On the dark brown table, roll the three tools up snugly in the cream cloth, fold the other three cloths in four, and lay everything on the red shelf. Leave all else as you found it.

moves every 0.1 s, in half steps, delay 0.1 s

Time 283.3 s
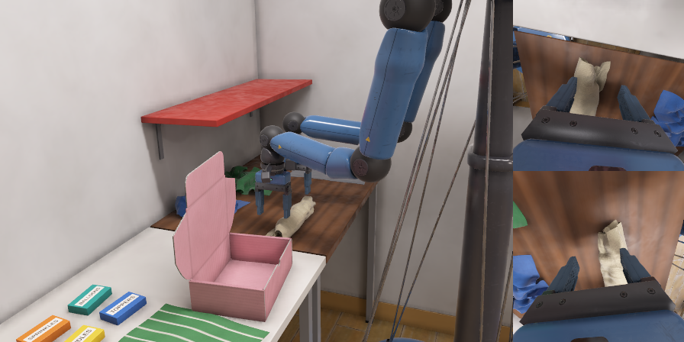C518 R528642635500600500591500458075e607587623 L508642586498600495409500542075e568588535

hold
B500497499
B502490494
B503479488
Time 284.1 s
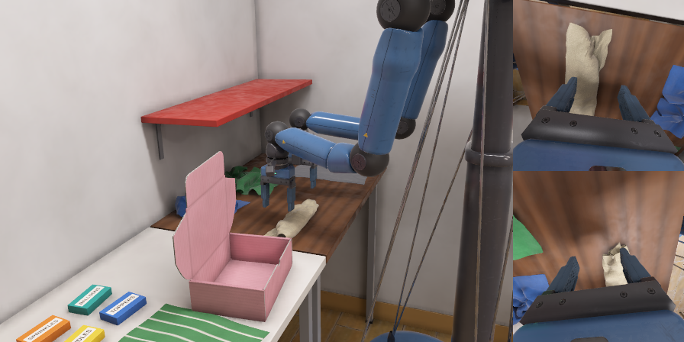C518 R536642652500600500588500453075e614587636 L513642604498600496412500547075e571588550

B507441466
B507439465
B508438464
R502498499 B508440465
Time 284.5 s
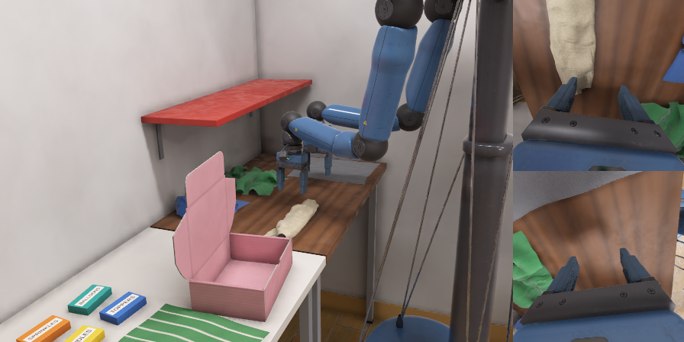C518 R557642690500600500582500443075e636587668 L529642646497600496418500557075e581588589

B507444467
B506450470
B506457474
B505465480
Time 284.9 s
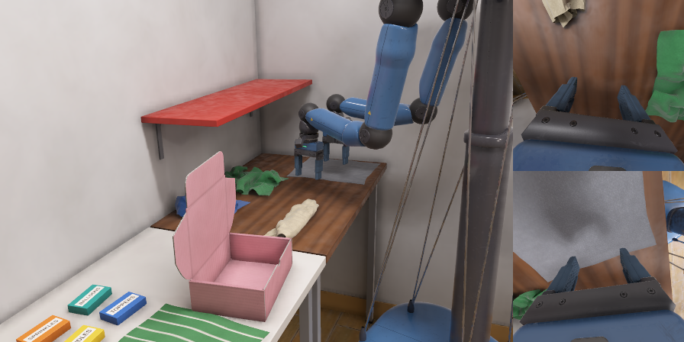C518 R579642720500600499576500435075e653587688 L546642679496600496424500565075e591588615

B503475486
B502486492
hold
hold
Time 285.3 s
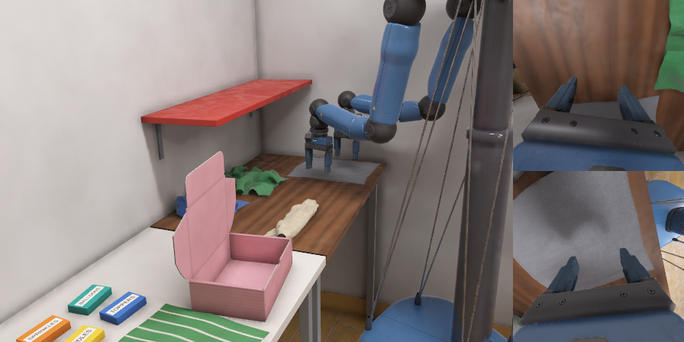C518 R588642731499600500574500433075e659587694 L553642690496600496426500568075e595588623

B500500500
R499498499 L499498499
R503498503e500512500 Le499512501
Re499524501 Le499522501
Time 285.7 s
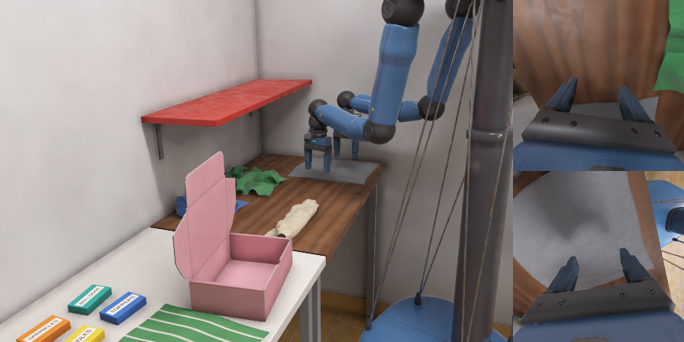C518 R586642730500600500574500433075e658587694 L552642689497600496426500568075e595588623

Re499530501 Le500530503
Re497532503 Le498532504
Re496534501 Le497534506
Re494532503 Le497532506
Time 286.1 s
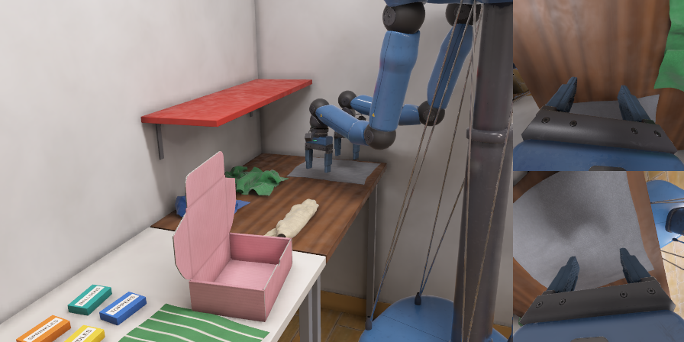C518 R587642730500600500574500433075e658595695 L553642690496600496426500568075e594596624

Re494528503 Le497530506
R501500501e496524501 L503500500e498524504
Re497516503 Le500516503
L500500500
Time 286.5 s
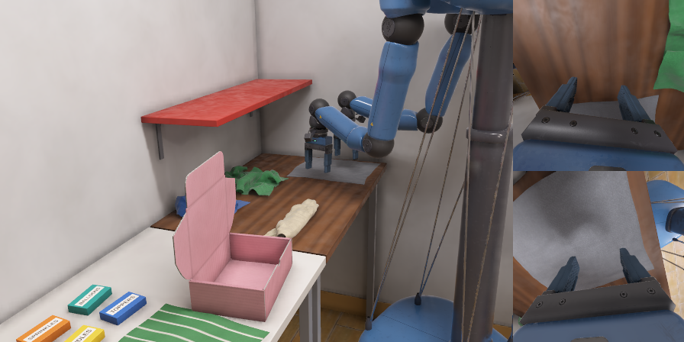C518 R587642730500600500574500433075e657600695 L553642690496600496426500568075e594600624

hold
hold
hold
hold
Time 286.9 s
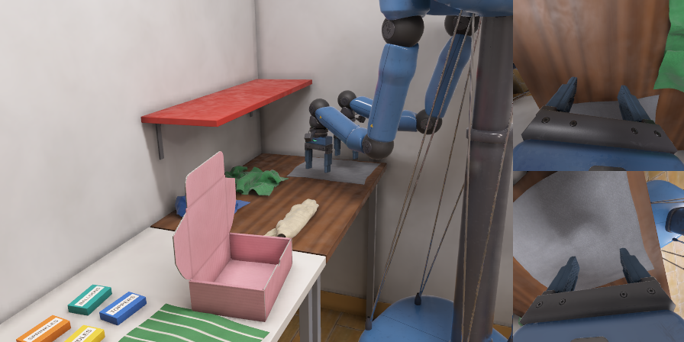C518 R587642730500600500574500433075e657600695 L553642690496600496426500568075e594601624

R503502500500506500500 L504500499
R506502503500514500495 L510500499500498500494
R511500506500526500500 L517500501500496500500
R515498508500538500490 L524500500501496499489
